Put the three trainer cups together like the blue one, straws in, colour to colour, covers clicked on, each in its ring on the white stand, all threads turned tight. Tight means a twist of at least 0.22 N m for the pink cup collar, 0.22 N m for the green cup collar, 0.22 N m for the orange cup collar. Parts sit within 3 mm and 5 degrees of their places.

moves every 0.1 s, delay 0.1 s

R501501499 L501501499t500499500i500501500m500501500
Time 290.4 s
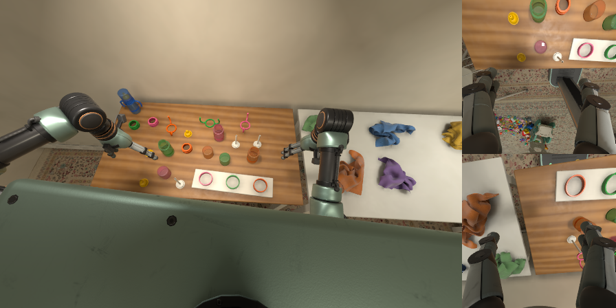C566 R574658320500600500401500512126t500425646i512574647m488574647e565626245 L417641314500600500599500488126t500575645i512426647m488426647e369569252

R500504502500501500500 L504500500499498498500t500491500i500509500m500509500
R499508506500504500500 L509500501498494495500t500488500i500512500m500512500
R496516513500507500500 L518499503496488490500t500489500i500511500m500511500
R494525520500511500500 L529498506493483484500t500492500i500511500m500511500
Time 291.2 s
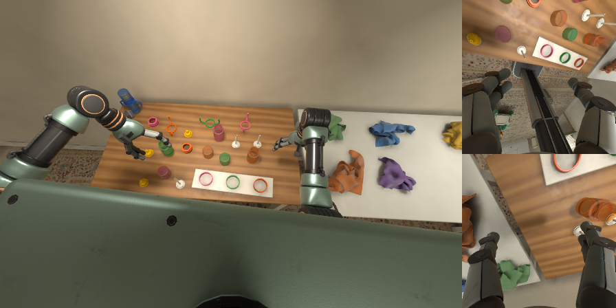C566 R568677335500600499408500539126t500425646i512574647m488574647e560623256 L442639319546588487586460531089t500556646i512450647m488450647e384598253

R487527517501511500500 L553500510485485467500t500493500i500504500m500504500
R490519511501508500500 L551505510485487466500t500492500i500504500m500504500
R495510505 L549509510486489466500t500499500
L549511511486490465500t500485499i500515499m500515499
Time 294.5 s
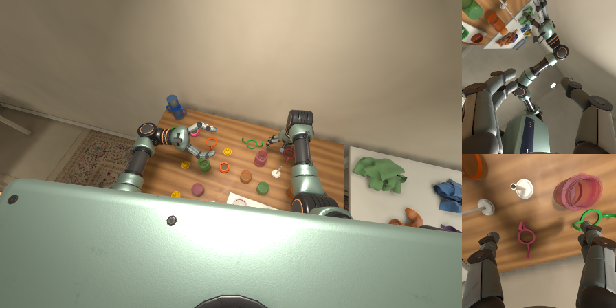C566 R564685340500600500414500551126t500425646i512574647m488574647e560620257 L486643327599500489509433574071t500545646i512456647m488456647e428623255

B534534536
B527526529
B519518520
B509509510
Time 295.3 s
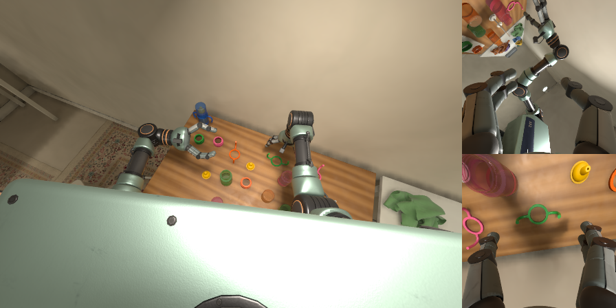C566 R563685341500600500414500551126t500425646i512574647m488574647e557621262 L486642328599500489509433574071t500545646i512456647m488456647e424623258

hold
hold
hold
hold
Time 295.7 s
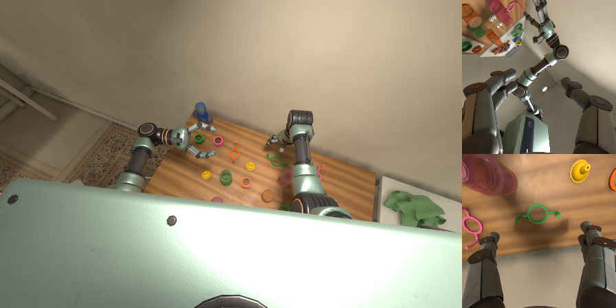C566 R564685341500600500414500551126t500425646i512574647m488574647e558620261 L486643328599500489509433574071t500545646i512456647m488456647e425623257

hold
hold
R500507500
R500514500
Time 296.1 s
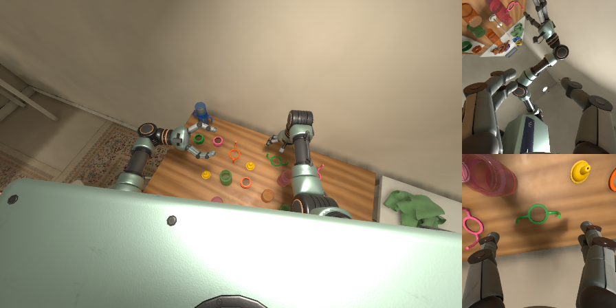C566 R563686341500600500414500551126t500425646i512574647m488574647e557620262 L486642328599500489509433574071t500545646i512456647m488456647e425623257

R501521499
R502523499
R502521498
R501517498
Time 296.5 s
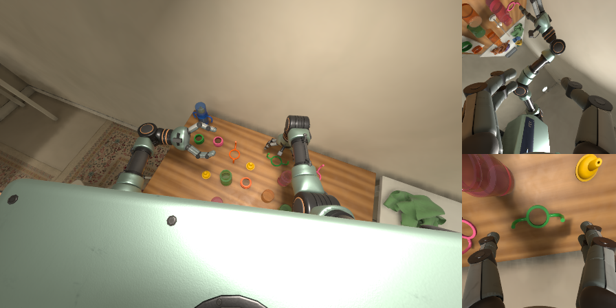C566 R564695341500600500414500551126t500425646i512574647m488574647e559620263 L486643328599500489509433574071t500545646i512456647m488456647e425623257

R501510499
hold
hold
hold
hold
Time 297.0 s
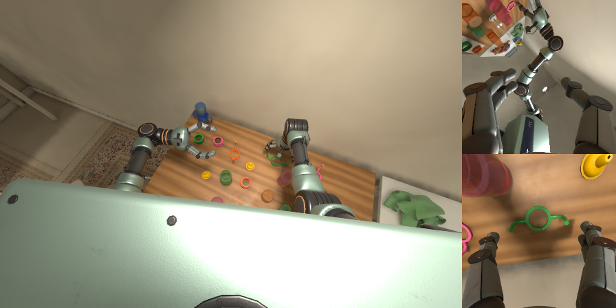C566 R564697341500600500414500551126t500425646i512574647m488574647e559620263 L486643328599500489509433574071t500545646i512456647m488456647e425623257

hold
R499501499
hold
R499501499
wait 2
R501504499
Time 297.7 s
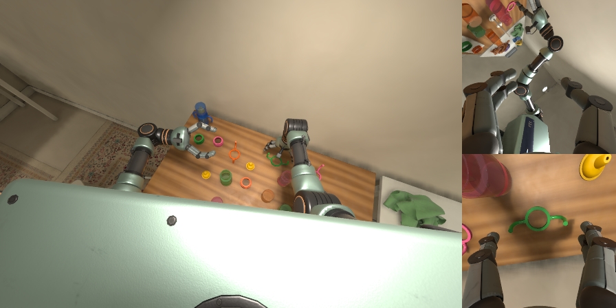C566 R564697341500600500414500551126t500425646i512574647m488574647e559620263 L486643328599500489509433574071t500545646i512456647m488456647e425623257

R502509499
R502516499
R501522499
R501521499
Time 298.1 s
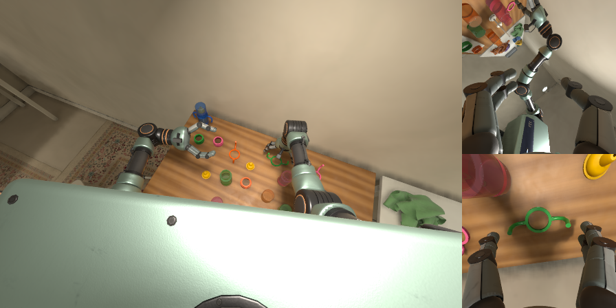C566 R564702341500600500414500551126t500425646i512574647m488574647e560619265 L486642328599500489509433574071t500545646i512456647m488456647e425623257

R500515499
R500508500
R500503499
hold
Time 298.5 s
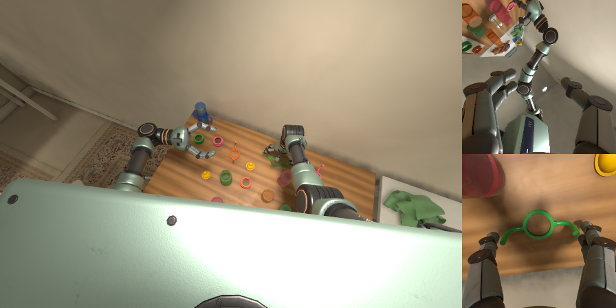C566 R564707341500600500414500551126t500425646i512574647m488574647e560618267 L486643328599500489509433574071t500545646i512456647m488456647e425623257

hold
hold
R500502499t500504500i500496500m500496500
R501503499t500512500i500488500m500488500
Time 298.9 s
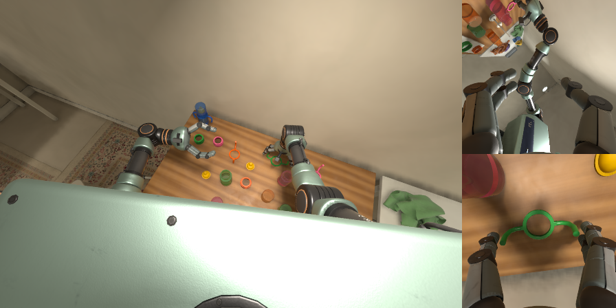C566 R564707340500600500414500551126t500425646i512574647m488574647e561618267 L486643328599500489509433574071t500545646i512456647m488456647e425623257

R501503500500500501500t500504501i500498501m500498501
Rt500500499i500499499m500499499
Rt500497499m500497499
Rt500498499i500501499m500497499
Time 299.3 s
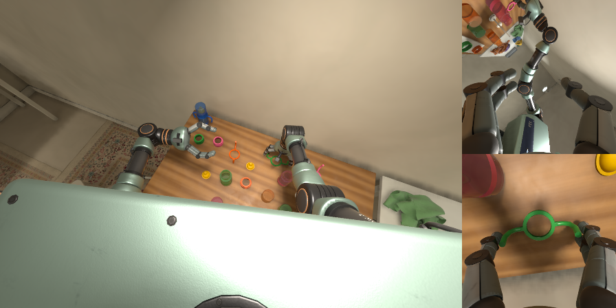C566 R564708340499600500414499551120t500430646i512568647m488566647e561618268 L486643328599500489509433574071t500545646i512456647m488456647e425623257

Rt500499500m500496500
Rt500505501i500497501m500499501
Rt500509502i500493501m500496501
Rt500506500i500495500m500498500
Rt500500499i500499500m500501500
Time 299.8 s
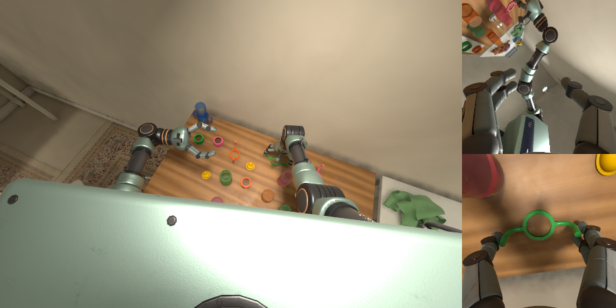C566 R564708341499600500414499551114t500433646i512567647m488562647e561618268 L486643328599500489509433574071t500545646i512456647m488456647e425623257

Rt500503501i500496502m500499500
Rt500504502i500495502
R500500499t500506502i500494502m500496501 L501501499
R499497499500499500500m500497500 L505502498
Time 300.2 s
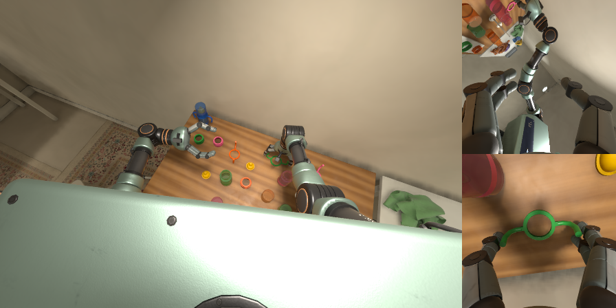C566 R564708341499600500414499551113t500434646i512567647m488561647e561618268 L486643328599500489509433574071t500545646i512456647m488456647e425623257

R496494498500498502500 L512503498
R489491495500496508500i500493501 L521504497
R481488493501493514500m500499500 L529505496
R471485490504489521500 L533505495501500500500
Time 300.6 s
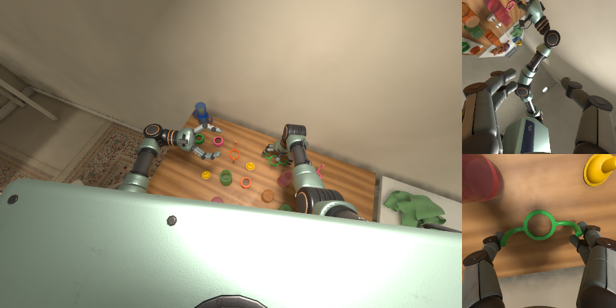C566 R561705339492600500412493547111t500434646i512567647m488558647e561619265 L492644327599500488509433574071t500545646i512456647m488456647e429624257

R463483488506485527500 L532505495
R458478487509482531500 L525504496
R456472489513481534500 L517503498
R459465489517482534500 L508501499
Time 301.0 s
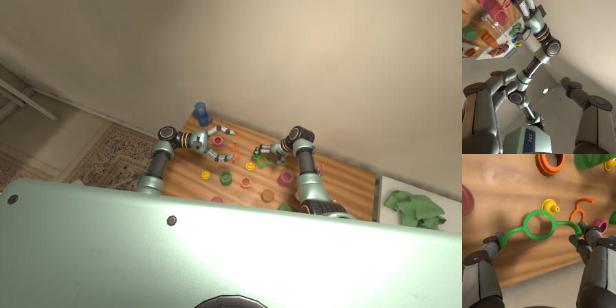C566 R541694334448585504417448519111t500434646i512567646m488558648e564623256 L504645326599500489509433573071t500545646i512456647m488456647e439626256

R464459490519484533500
R470453490522485532500
R475448490525487532500
R482446489526489530500
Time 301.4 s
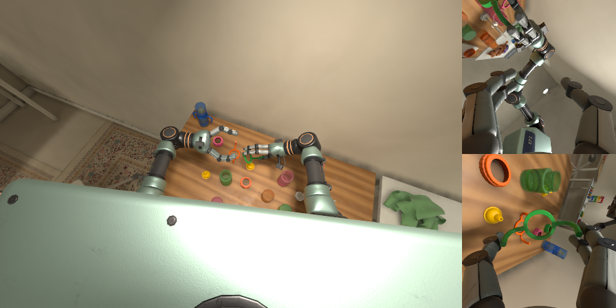C566 R527673331414550510449416482111t500434646i512567646m488558648e567625248 L505645326599500489509433573071t500545646i512456647m488456647e440626256

R488444488527491529500
R493448489525494526500
R497456490522496522500
R499468492516498516500
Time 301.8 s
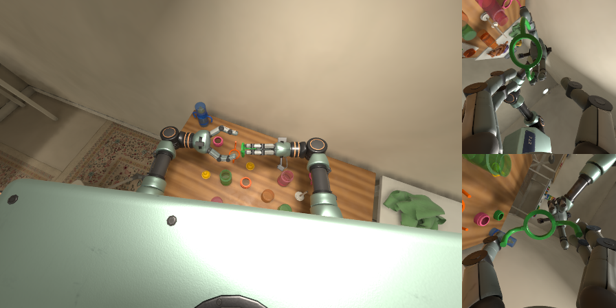C566 R523650326401511512484417447111t500434646i512567646m488558648e570626243 L505645326599500489509433573071t500545646i512456647m488456647e440626256

R500479494510499510500
R500491497505500505500
R500498499
R500501499500500501500i500492502
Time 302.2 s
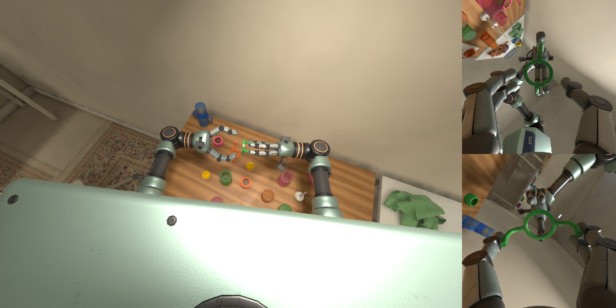C566 R523644325401501512492421439111t500434646i512567646m488558648e570626241 L505645326599500489509433573071t500545646i512456647m488456647e440626256

hold
hold
L501501498
L504501498
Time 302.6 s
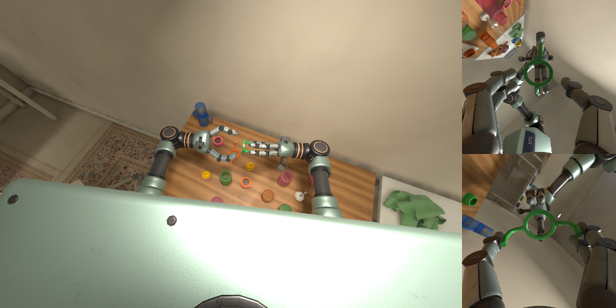C566 R523644325401500512493421439111t500434646i512567646m488558648e570626241 L505645326599500489509433573071t500545646i512456647m488456647e440626256

L508500497500499500500
L511500497
L514500496500499500500
L515500497t500496500i500504500m500504500
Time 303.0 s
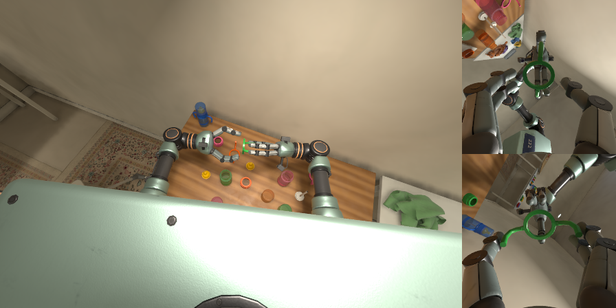C566 R523644325401500512493421439111t500434646i512567646m488558648e570626241 L510645325599500490508433573071t500545646i512456647m488456647e443626254

L512500497t500489500i500512500m500512500
L508500498t500496500i500502500m500502500
Lt500496499i500503499m500503499
L501501499t500497500i500503500m500503500
